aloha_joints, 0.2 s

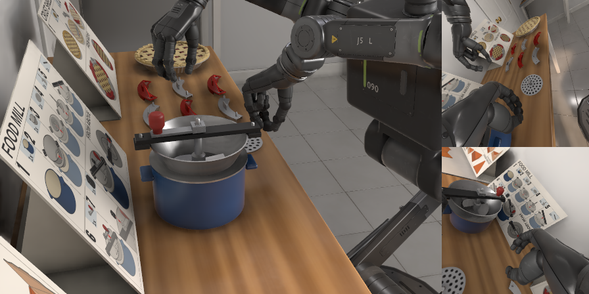R joints 123 54 -89 112 -92 75 -139, 499 -184 172, 0 1 -100, 94 34 0, 34, tips 15 22 124, 24 71 126, 6 71 125, -10 40 66, -21 40 59. L joints 133 33 -109 119 108 -41 13, 390 -9 109, 0 -1 -100, -34 94 0, 10, tips 16 -33 124, 24 -59 125, 6 -59 125, -9 -41 57, -21 -40 52. Torso joints 192. Base. Camera 886 750 556, -40 -78 -49, -89 46 0
[2.317, 0.574, -1.895, 2.081, 1.884, -0.719, 0.222, 0.11, 0.016, -0.033, 0.124, 0.024, -0.059, 0.125, 0.006, -0.059, 0.125, -0.009, -0.041, 0.057, -0.021, -0.040, 0.052, 2.153, 0.949, -1.562, 1.950, -1.610, 1.302, -2.433, 0.36, 0.015, 0.022, 0.124, 0.024, 0.071, 0.126, 0.006, 0.071, 0.125, -0.010, 0.040, 0.066, -0.021, 0.040, 0.059, 0.192, 0.000, 0.000, 0.000]

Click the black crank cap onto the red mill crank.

[2.374, 0.575, -1.860, 1.979, 1.960, -0.812, 0.242, 0.00, 0.018, -0.059, 0.114, 0.021, -0.045, 0.120, 0.005, -0.046, 0.119, -0.010, -0.042, 0.056, -0.021, -0.040, 0.052, 2.151, 0.948, -1.563, 1.949, -1.611, 1.300, -2.433, 0.36, 0.015, 0.021, 0.124, 0.024, 0.071, 0.126, 0.006, 0.072, 0.125, -0.010, 0.040, 0.066, -0.021, 0.040, 0.059, 0.192, 0.000, 0.000, 0.000]
